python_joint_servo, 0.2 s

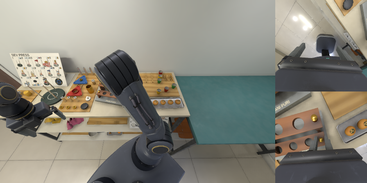R joints -45 41 -57 113 -9 32 68, 449 -276 82, 14 -31 -94, -89 -45 1, 23. L joints -22 16 -2 96 -19 77 26, 420 149 249, 0 0 -100, 0 -100 0, 110. Torso joints 538. Base. Head -41 50. Camera 30 -50 687, 48 -42 -77, -66 -75 0
right.servo_j([-0.791, 0.710, -0.991, 1.968, -0.153, 0.551, 1.186])
right.gripper.move(0.023)
left.servo_j([-0.387, 0.275, -0.037, 1.669, -0.327, 1.335, 0.450])
left.gripper.move(0.110)
torso.move(0.538)
base.move(0.000, 0.000, 0.000)
head.move(-0.716, 0.874)

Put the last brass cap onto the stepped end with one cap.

right.servo_j([-0.789, 0.711, -0.989, 1.968, -0.152, 0.550, 1.185])
right.gripper.move(0.027)
